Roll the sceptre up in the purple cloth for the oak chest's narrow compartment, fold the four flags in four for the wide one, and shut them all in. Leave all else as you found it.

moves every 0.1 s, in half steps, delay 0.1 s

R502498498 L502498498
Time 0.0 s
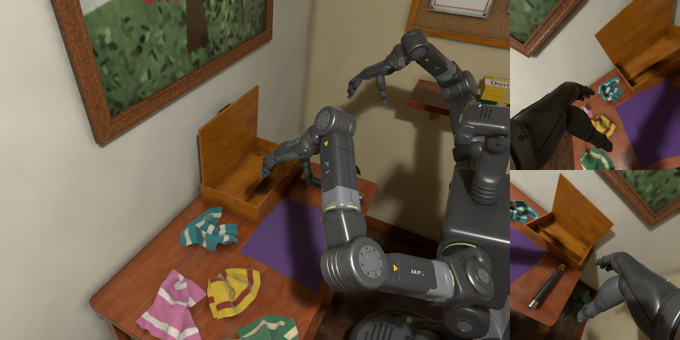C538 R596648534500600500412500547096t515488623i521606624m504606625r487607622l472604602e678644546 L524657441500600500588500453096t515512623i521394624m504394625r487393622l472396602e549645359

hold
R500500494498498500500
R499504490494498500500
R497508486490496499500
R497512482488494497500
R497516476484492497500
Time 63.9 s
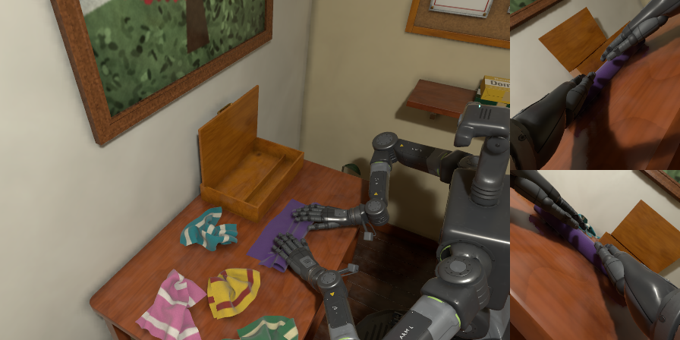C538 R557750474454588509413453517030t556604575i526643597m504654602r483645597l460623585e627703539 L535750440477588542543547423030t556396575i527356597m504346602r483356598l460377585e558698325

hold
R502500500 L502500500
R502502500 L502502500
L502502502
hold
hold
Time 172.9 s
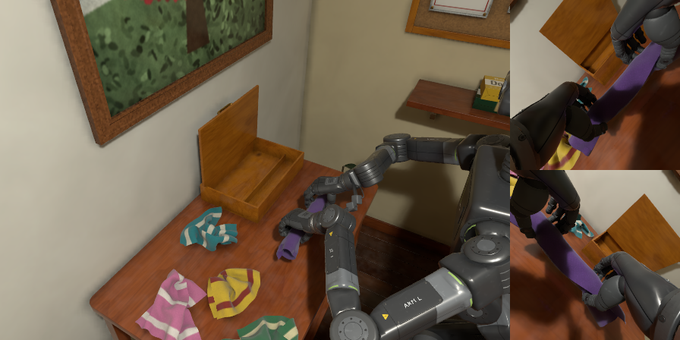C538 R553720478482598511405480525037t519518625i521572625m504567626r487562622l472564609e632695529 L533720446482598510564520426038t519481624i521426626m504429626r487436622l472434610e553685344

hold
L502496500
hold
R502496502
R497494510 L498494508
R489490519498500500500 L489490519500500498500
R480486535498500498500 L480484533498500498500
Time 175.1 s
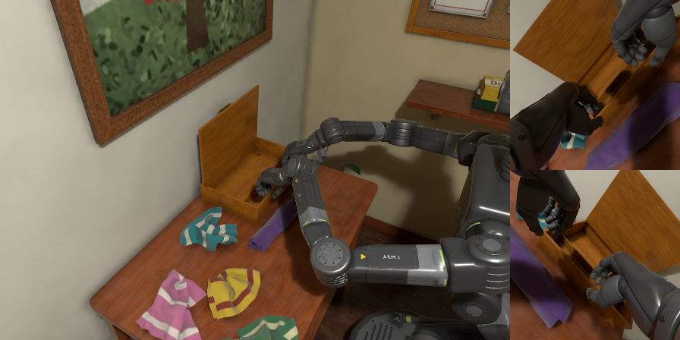C538 R535713519490599505403489523015t515531624i521564625m504557625r487557622l472560609e637684537 L516713487489599505566511426012t515466624i521437625m504441625r488441622l472440610e548680388

Rt500504500i500495500m500495500l500496500 Lt500495500i500504500m500505500r500505500l501505500
Rt500505500i500495500m500495500l500496500 Lt500495500i500505500m500505500r500505500
Ri500495500l500496500 Lt500496500i500505500m500505500
Rt500504500i500495500 Lt500496500i500505500
R500498496t500495500i500505500m500511500r501508499l499509500 L500498496t500507500i500496500m500492500r500492499l500493500
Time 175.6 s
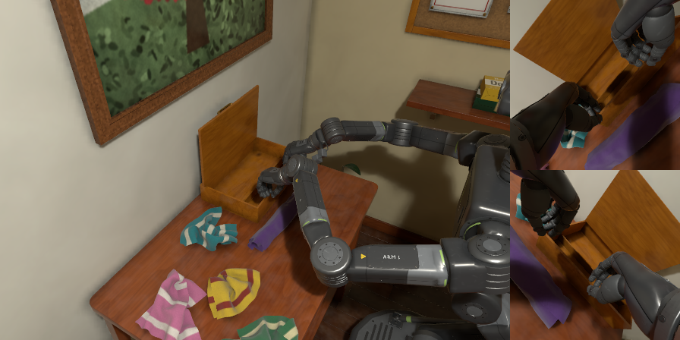C538 R535713519490599506403489524002t515537624i521557625m504551625r487551622l472554609e637684537 L516713486489599505567511426000t515460624i521443625m504448625r488448622l473447610e548680388

R501498490t500488500i500512500m500512500r500513500l500513500 L501500490500502500500t500513500i500489500m500485500r500489499l500485500
R503502482498502498500t500483500i500517500m500516500r500518500l500518500 L501502484500502498500t500519500i500483500m500480500r500485500l498482500
R504504474498504498500t500481500i500518500m500515500r500518501l501519500 L499504476498504496500t500519500i500481500m500481500r500485501l500484500
R502506470498504498500t500481500i500518500m500517500r500519500l499520500 L498506472t500519500i500481500m500482500r500483501l500483500
R502506468498504496500t500482500i500517500m500518501r500520500l500519499 L498506472498504498500t500519500i500482500m500482500r500480500l501482500
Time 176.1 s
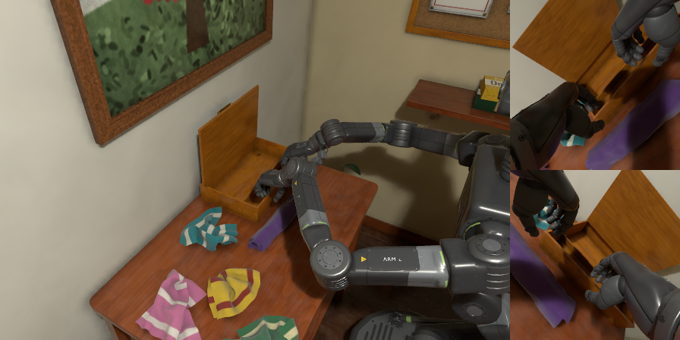C538 R535714516491599505404490525031t515523624i521571626m504567625r487569622l472571609e636685536 L516714484491599505566510425032t515476625i521430625m504429625r488433622l472429610e548680385

R502506468m500516500r500514500l501513499 L500506472498504496500r500483500
R502506470500504498500r500508500 L498506470498504496500l501494499
R504508470498504496500 L498508472500504498500l500497499
R504510470498504496500m500502500 L498510472500504498500l500497499
R504512472498504498500 L500512474498504496500l500498500
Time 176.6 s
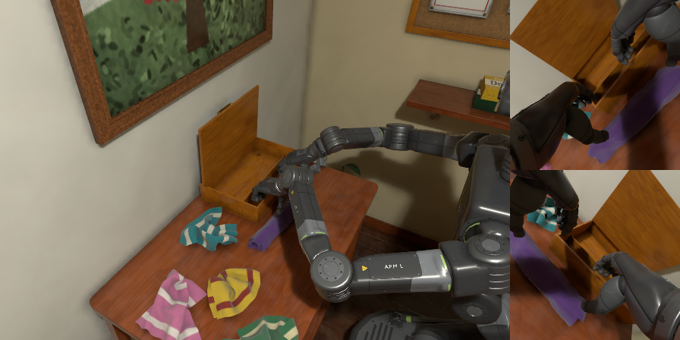C538 R536716508494600504404493529068t515505624i521588626m504588625r487589622l473591608e632686533 L515716476493600504563507423068t515495625i521412625m504412625r487412622l473412609e547682378

R502516474498504498500 L499514476498504496500
R503518478 L499516480498504498500l500500501
R503520480500502498500 L499522482
R503524484500502498500 L501524486498502498500
R501526486498502498500 L501526488
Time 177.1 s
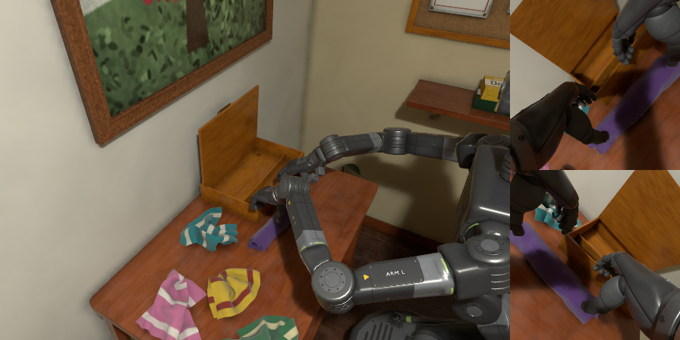C538 R536721501496600503405495531069t515505624i521588626m504589625r487589622l473591608e630689530 L514721470496600503561505421069t515495624i521412625m504411625r487411622l473410609e548684373

R501524490 L499522490l500499500
R502518492 L500520492
R502510494 L502512496
hold
hold
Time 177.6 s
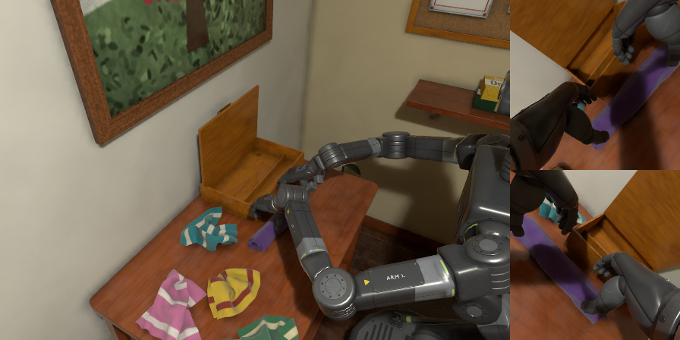C538 R536727499497600502405496532069t515505624i521588626m504589625r487589622l473591608e630692528 L514727468497600502560504420069t515495624i521412625m504411625r487411622l472409608e549687371

hold
R502504500 L502502498
R502510500 L502508498
R502518500 L502516498
R502520498 L502522500
R502524498e502504498 L502524500
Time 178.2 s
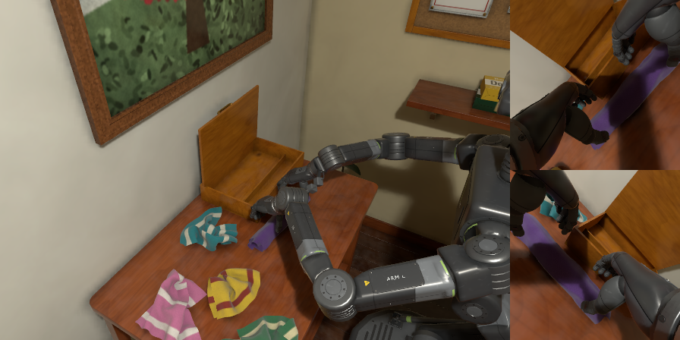C538 R536729499497600502405497532069t515505624i521588626m504589625r487589622l473591608e630693528 L514729468497600502561504420069t515495624i521412625m504411625r487411622l472409609e549688371

R502524500 L502524500500502500500
R502524502 L502524500
R504524500 L502524500
R502524498 L502524498e502506500
R502522500 L502522498
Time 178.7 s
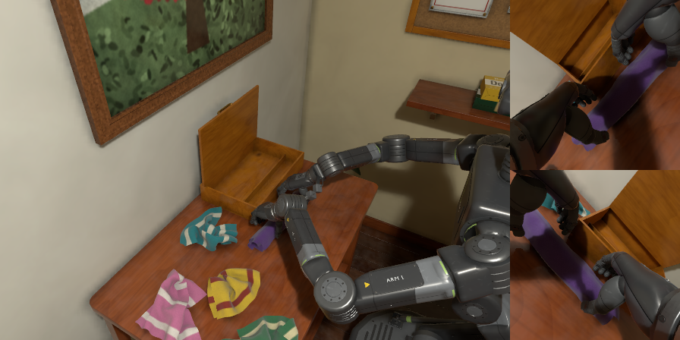C538 R536736499497600502405497532069t515505624i521588626m504589625r487589622l473591608e631695528 L514736468497600502560503420069t515495624i521412625m504411625r487411622l472409609e550691371

R502518498 L500518498
R502512500 L502512500
L502506500
R502500500
hold
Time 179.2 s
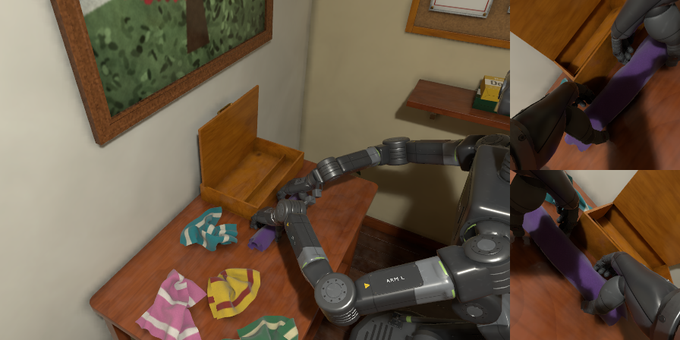C538 R536741499497600502405497532069t515505624i521588626m504589625r487589622l473591608e632697527 L514741468497600502560503420069t515495624i521412625m504411625r487411622l472409609e551692371

hold
Rt500505500i500496500m500495500r500496500l500493501 Lt500495500i500504500m500505500r500504500l500506501
hold
Rt500505500i500496500m500495500r500496500 Li500504500m500505500r500504500l500505500
Rt500505500i500496500m500495500r500495500l500496500 Lt500496500i500505500m500505500r500505500l500504500
Ri500496500m500495500r500495500l500496500 Lt500496500m500505500l500504500
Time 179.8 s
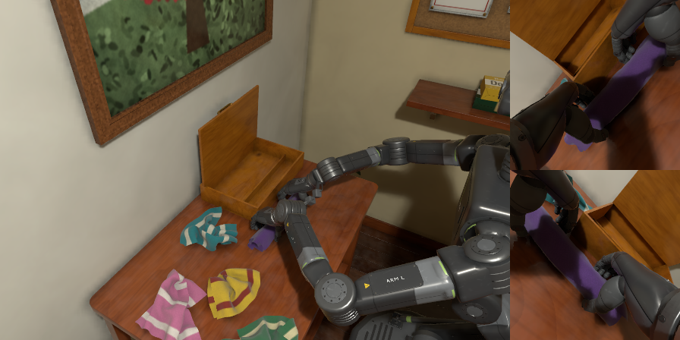C538 R536741499497600502405496532060t515509624i521584626m504584625r488585622l473584609e632697527 L514741468497600502560503420060t515491625i521415625m504416625r488415622l472415609e551692371

Rt500504500i500495500m500495500r500495500 Lt500496500i500505500m500505500r500505500l500505500
Rt500504500i500495500m500495500r500495500l500496500 Lt500496500i500505500m500505500r500505500l500504500
Rt500504500i500495500m500495500r500495500l500496500 Lt500496500i500505500m500505500r500505500l500504500
Rt500504500i500495500m500495500r500495500 Lt500496500i500505500m500505500r500506500l500504500
Rt500504500i500495500m500495500r500495500l500496500 Lt500496500i500505500m500505500r500506500l500504500
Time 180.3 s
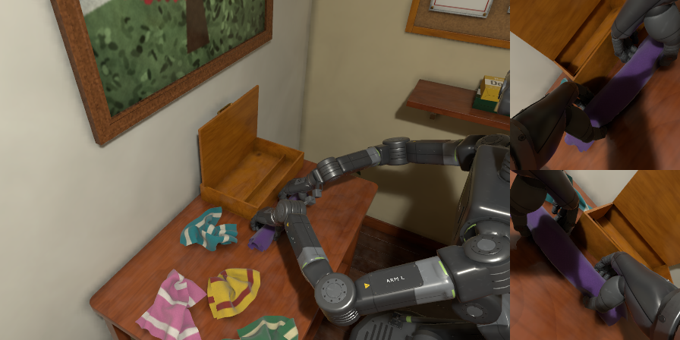C538 R536741499497600502405496532047t515515624i521578626m504576625r488578622l473578609e632697527 L514741468497600502560503420048t515486625i521422626m504424625r488422622l472421609e551692371

Rt500504500i500494500m500495500r500494500l500496500 Lt500496500i500506500m500505500r500506500l500504500
Rt500504500i500494500m500495500r500494500l500496500 Lt500495500i500506500m500505500r500506500l500504500
Rt499505500i500494500m500495500r500494500l500496500 Li500506500m500505500r500506500l500504500
Ri500493500m500494500r500494500l500496500 Lt500494500i500507500m500505500r500506500l500505500
Rt500502500i500497500m500494500r500494500l500496500 Lt500498500i500503500m500505500r500506500l500505500
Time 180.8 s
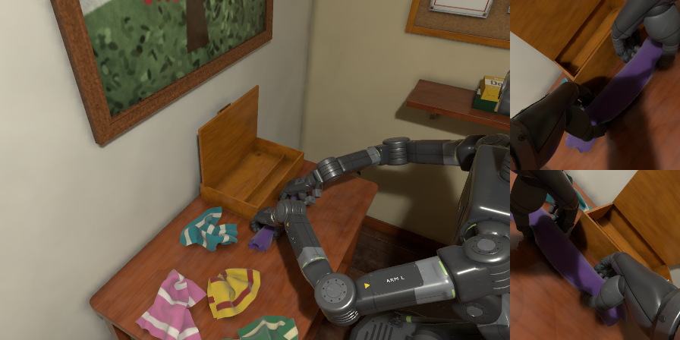C538 R536741499497600502405496532040t515516625i521574626m504569626r488569622l473573609e632697527 L514741468497600502560504420039t515483625i521426626m504430625r488432622l472428609e551692371

Ri500498499m500494499r500494500l500495500 Li500502499m500506500r500506500l500505500
Rm500493499r500494500l500495500 Lm500506499r500506499l500505500
Rm500493499r500494500l500495500 Lm500507499r500506499l500505500
Rt500510498i500494499m500496498r500500499 Lm500508499r500506499l500506500
Rt501524496i500488498m500494497r500501499 Lt499490499i500503500m501504499r500499500l500501500
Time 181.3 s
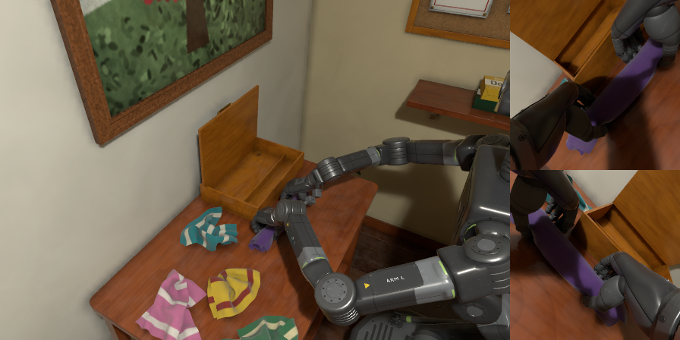C538 R536741499497600502405496532040t516514625i521572625m504566627r487561622l473565609e632697527 L514741468497600502560503420039t516486625i521428625m504434626r487439622l472435609e551692371

Rt502536490i500482495m501491495 Lt500476495i500510498m501506497
Rt502539488i500480494m501489495 Lt502463490i500516496m501510495
Rt502539488r500499500l500499500 Lt502460488i500519495m500512495r500500499
Ri499479494m500488496 Lt502461488
Rt501537488m500487496r500498500l500498500 Lm501514495l500501500
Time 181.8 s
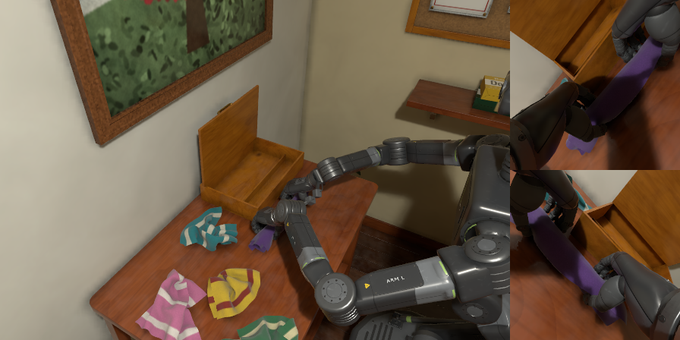C538 R536741499497600502405496532036t517518624i521571626m504567626r487562622l473564609e632697527 L514741468497600502560503420036t517483625i521429626m504433626r487437622l472436609e551692371

Ri499478494 Li499520494r500503500
Rt501537488i500477494m501486495r500497500 Lt502463488i499521494m501515495l500502500
Rl500499500
R500496498t501538488 L504494500500500500500
R502492498i500477493m501485495r500497499l500499500 L504490500t502462488m501515494
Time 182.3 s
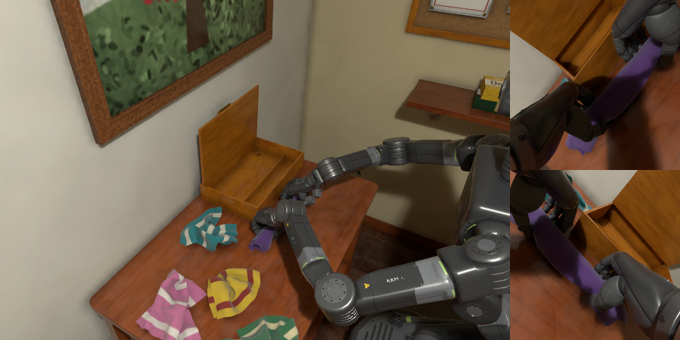C538 R536741499497600502405496532035t518519625i521571626m504567626r487562622l472562609e632697527 L514741468497600502560503420035t517481624i521428626m503433627r487437623l472438609e551692371

R502486498 L502484500i499522494
R502482498t501539487i500476493r501496499l500499500 L502480500r501504499
R500480498 L504480500
R502480498500498500500 L504480500500498500500l500501500
R502480498 L504480500m501516494
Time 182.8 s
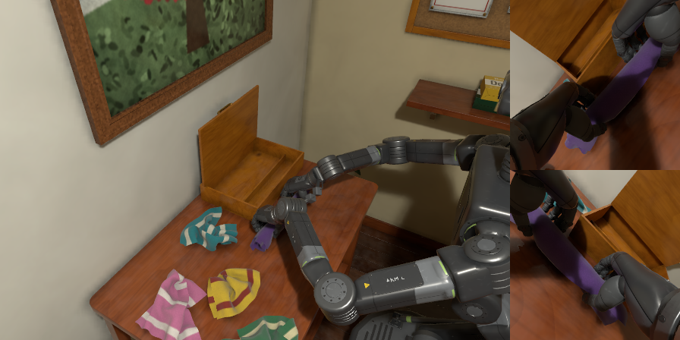C538 R536738499497600502406496533035t519518625i521571626m504566627r487561622l472560609e631696527 L514738468497600502560503420035t517481624i520428626m503433627r487437623l472438609e550691371

R502482498l500499500 L504480500t502462487r501507497
R500482498 L504480500
R502482498500498500500r500496499 L504482500
R502484496m500485495 L504486500
R502488498500498500500 L504488500r501506498
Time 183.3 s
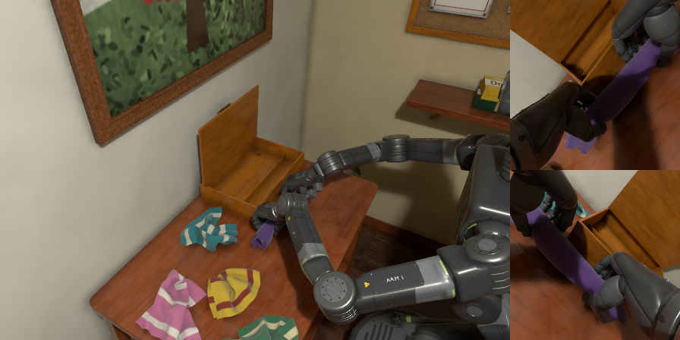C538 R536734499497600502405496532035t519518625i522571626m504566627r487561623l472559609e631695528 L514734468497600502561503421035t517481624i520429626m503434627r487438622l472439609e550690371

Rm500485494
Rt500540487i499476493
hold
hold
R502488498m501485494l500499500 L502488502502498500500
R502476500 L504476502
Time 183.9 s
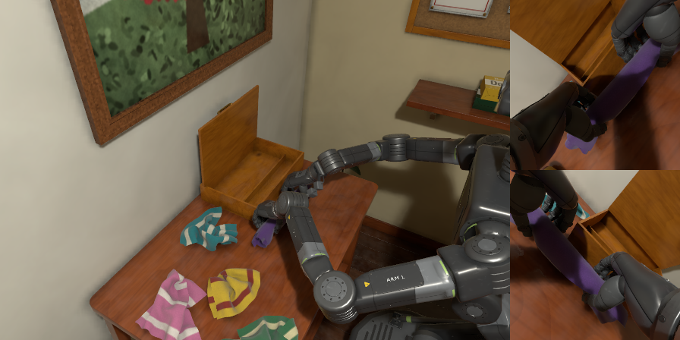C538 R536733499497600502405496531035t519518625i521570626m503565627r487561623l472559609e631694528 L515733468497600502561503421035t517481624i520429626m503434627r488438622l472439609e550689371

R502464502500498500500t500541486r500496499 L504462504
R502458504 L504456506
R502452504502498502500 L504452506500498502500
R502452506r501496499e495474510 L504452506
R501454510500498502500r501493497 L503452512502500502500
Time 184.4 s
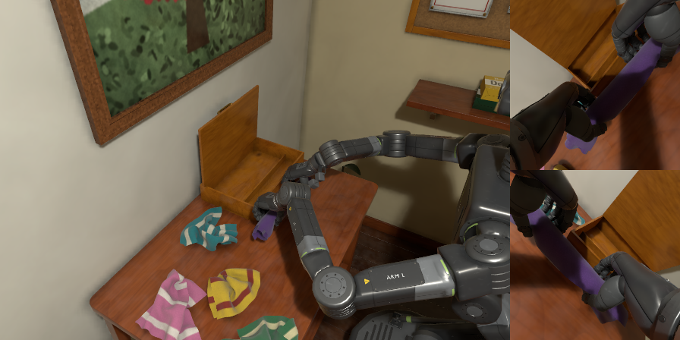C538 R536723500496600503405495530035t519518625i521570626m503565627r487560623l472558609e630691529 L515724469496600502563504422034t517481624i520429626m503434627r488438622l472439609e548686371

R499456516 L503456518
R496466526500496500500 L500466528502498500500e494478530
R496478534 L500476536500496500500
R496488540i499476492 L500486540i500522494
R495494542502498502500 L499494542500498502500t502461487
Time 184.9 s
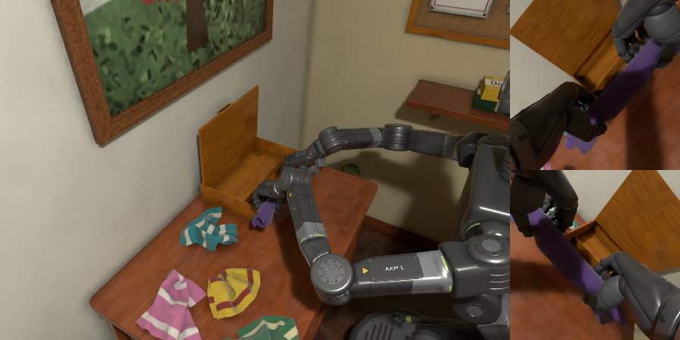C538 R535716507496600503404495529035t520517625i521570626m503565627r487560622l472558609e631686532 L514716475496600503564505423034t517481624i520429626m503434627r488438622l472439609e547681377

R493496544502496502500 L497494544502498502500
R495496544 L497496544
R495494544m502485494 L499496544l500501500
R495496544500498500500 L499496542500498502500
R493496542 L497496542500496502500
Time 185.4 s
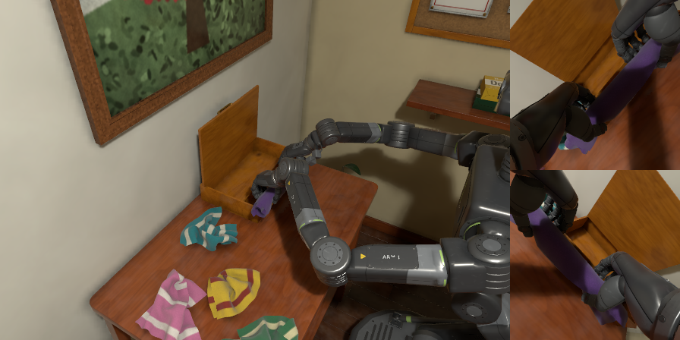C538 R534715519495600503404495527035t520517625i520570626m503565627r487559622l472558609e633684535 L513716486495600503564505424034t517481624i521429626m503434627r488438622l472440609e548680388

R493496542502498502500 L497496544
R493496542502498502500 L497496542502498500500
R495496542 L497496542
R495496542500498502500 L497496542502498502500
R494496540 L498496540500498502500
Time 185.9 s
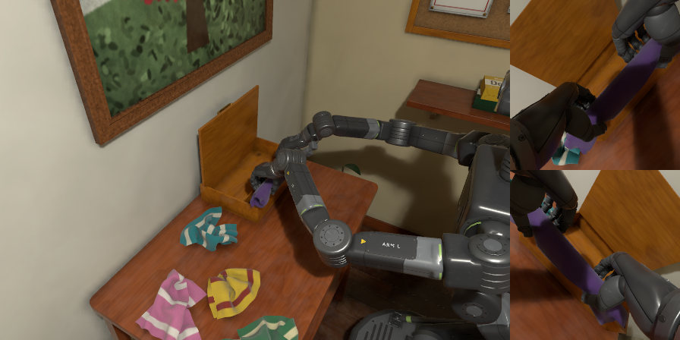C538 R532715530495600503403494525035t520517625i520570626m504565627r487559622l472558609e634683536 L512715498495600504566506425034t517481624i521429626m503434627r488438622l472440609e552678401

R493498542502498500500 L498498540
R492500540502496500500 L496500540500498500500
R490506537 L492508538
R488510533 L490510535e531478554
R488510525 L490510527502498502500e525478548
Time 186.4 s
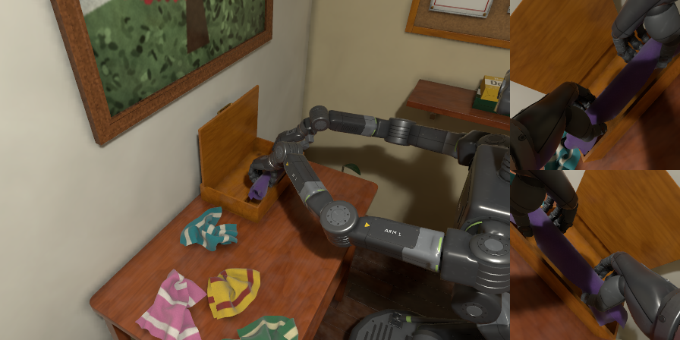C538 R529717542494600503403494523035t521517625i520569626m504564627r487559622l472558609e634682536 L510717509495600503567506426034t517481624i521429626m503434627r488438622l472440609e558675414

R491506515 L493504518e522486537
R496502506 L498502506e515496523
Lm501516494e507498512
hold
hold
R502496496
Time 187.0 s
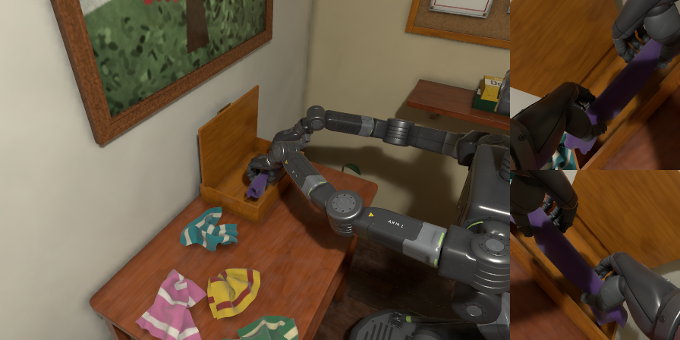C538 R527719546494600503403493523035t521517625i520569626m504564627r487559622l472558609e632682534 L508719512494600504568507427034t517481624i521429626m503434627r488438622l472440609e562672421

L504496498
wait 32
L502496496
hold
hold
hold
hold
hold
hold
hold
hold
hold
Le507508510
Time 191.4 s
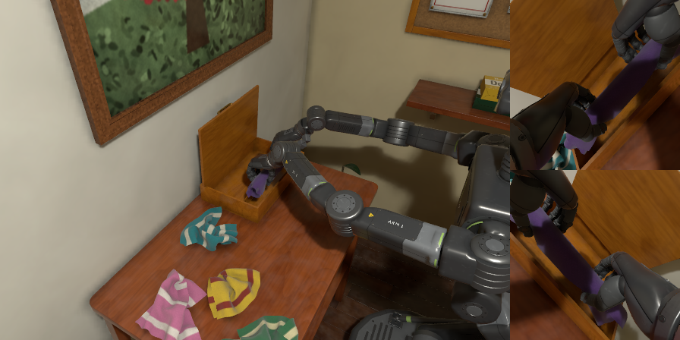C538 R527719546494600503403493523034t522517625i520569626m504564627r487559622l472558609e632682534 L508719513494600504568507427034t517481624i521429626m503435627r488438622l472440609e562672421

hold
R500502496 L502504496500500498500
R498508496 L500510496498500498500
R498518496498498498500 L500518496498500498500
R496524498498498496500 L500524498498500496500
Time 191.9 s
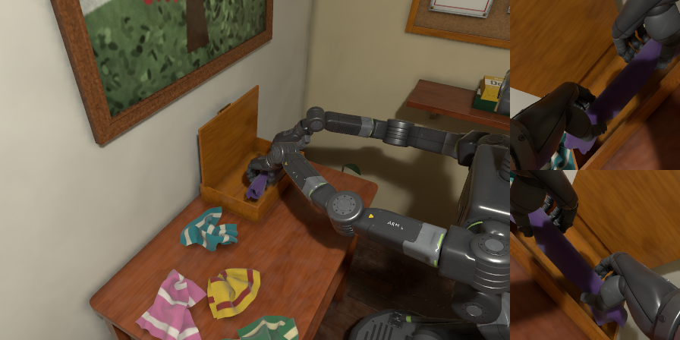C538 R527720545494600503403494523034t522518625i520569626m504564627r487559622l472558609e632682534 L508720513495600503568506427034t517481624i521430626m503435627r488438622l472440609e563674422

R496528496498500496500 L498528498498500496500
R498528496498500496500 L498528496498500496500
R500528496e491504491 L500528498
R500528496e492504496 L502528496e545484551
R500524496498500500500e493506492 L506522494498500500500e532492532
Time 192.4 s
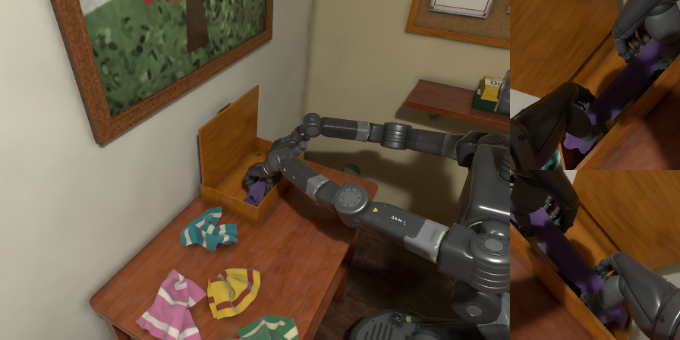C538 R526729546498600502403497523034t523518625i520569626m504564627r487559622l472558609e629684532 L507729513498600502568503427034t517481624i521430626m503435627r488438622l472440609e569673429

R500518496 L508516493t502460487e504510500
R500510494500500498500 L506508492e491514489
Le493508492
Le500500498
hold
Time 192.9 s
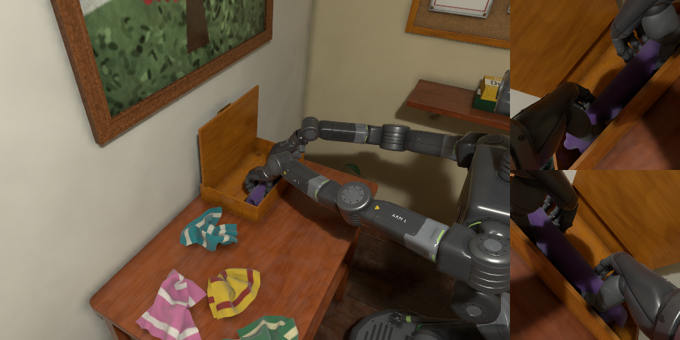C538 R526733546499600501403499523034t522518625i520569626m504564627r487559622l472558609e628685531 L507733513498600501568502427034t517481625i521430626m503435627r488438622l472440609e571674431

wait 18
Rt499540488i500477493r501495498 Lt502461487r500505498
Rt497531492i500484495m500492496r501500499l500505500 Lt501470492i500516496m502509496r500501499l500496500
R502496496t494514497i501497498m500503498r501510500l500513501 Lt499487498i500504498m501497498r500492500l500488500
R500496496t492501499i501506499m500511498r501515500l500514500 L504496494502500500500t498500500i500496499m501491499r500487500l499484500
R500494496502500502500t492499499i501506499m500511498r501514500l500511500 Lt498502500i500495499m500491498r500486500l500486500
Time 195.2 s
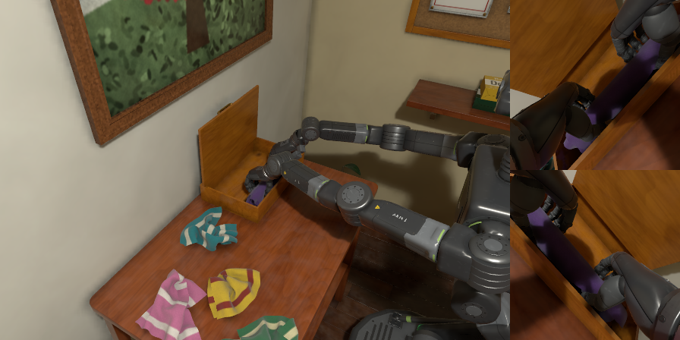C538 R526733546499600501403499523035t522519625i520571626m504566627r487562622l472563610e628685531 L507733513498600501568502427035t517480624i521428626m504433627r488436622l472436610e571674432

Rt494497500i501504500m500510500r500510500l501509499 L502496494t497504500m501491499r500492499l501491500
R500496502500500502500t496498500m500504500l500507499 L500496494500500502500m500492499
Rt497498500r500502500 Lt498504500i500498500m500493500e508496506
Rt500499500m500499500l500502500 Lm500495500
R500498498502500500500t502500500 L502498494m500501500
